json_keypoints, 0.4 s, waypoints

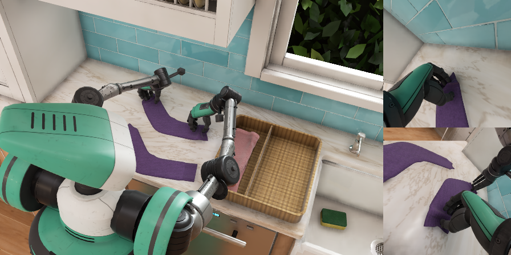R 608 -73 931, 0 3 -100, -15 99 3, 22, tips 15 26 125, 21 64 126, 4 62 126, -12 63 122, -28 67 110. L 701 176 930, 2 2 -100, -51 -86 -3, 25, tips 15 -26 124, 21 -67 125, 4 -67 125, -13 -61 122, -27 -67 109. Base. Camera -384 -431 2030, 65 25 -72, 39 -92 2
{"right": {"points": [608.8, -76.1, 1050.8, 611.5, -93.7, 930.3, 605.4, -52.1, 931.4], "thumb": [14.6, 26.0, 124.8], "index": [20.7, 64.1, 125.6], "middle": [3.9, 62.1, 126.0], "ring": [-12.2, 63.5, 121.9], "little": [-27.8, 67.3, 109.5]}, "left": {"points": [698.6, 173.4, 1049.9, 689.0, 156.4, 929.3, 712.3, 195.4, 930.5], "thumb": [14.9, -26.1, 124.1], "index": [21.4, -66.5, 125.0], "middle": [4.0, -66.5, 125.0], "ring": [-12.6, -61.3, 122.1], "little": [-27.4, -67.5, 109.4]}, "base": [0.0, 0.0, 0.000]}

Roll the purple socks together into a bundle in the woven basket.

{"right": {"points": [608.8, -70.2, 1047.4, 610.0, -78.4, 927.0, 606.5, -54.7, 927.8], "thumb": [14.8, 35.7, 124.9], "index": [20.7, 54.4, 125.6], "middle": [3.9, 51.4, 125.2], "ring": [-12.2, 53.8, 121.9], "little": [-27.9, 57.4, 109.5]}, "left": {"points": [696.2, 169.2, 1045.3, 689.1, 157.1, 924.9, 707.1, 187.1, 925.9], "thumb": [15.1, -31.4, 124.0], "index": [21.4, -60.2, 125.1], "middle": [4.0, -60.2, 125.0], "ring": [-12.6, -51.6, 121.9], "little": [-27.4, -59.5, 109.4]}}
